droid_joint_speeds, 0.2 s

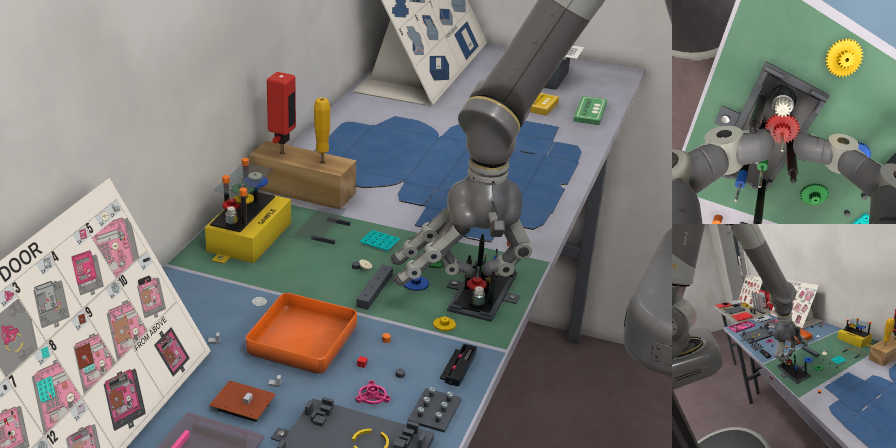R joints 19 20 12 135 -17 29 -36, 434 -50 57, 1 0 -100, 87 49 1, 14, tips 0 -20 158, 30 124 158, 0 17 160, -30 123 159. Torso joints 733. Base. Camera -36 1360 1002, 39 -77 -50, -89 -46 1

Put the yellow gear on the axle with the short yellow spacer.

[-0.02, -0.28, 0.15, -0.07, 0.05, 0.42, -0.16, 0.90, 0.000, 0.000, 0.000, 0.000, 0.004, -0.005, 0.000, 0.000, 0.000, 0.000, 0.004, -0.005, -0.001, 0.000, 0.000, 0.00]
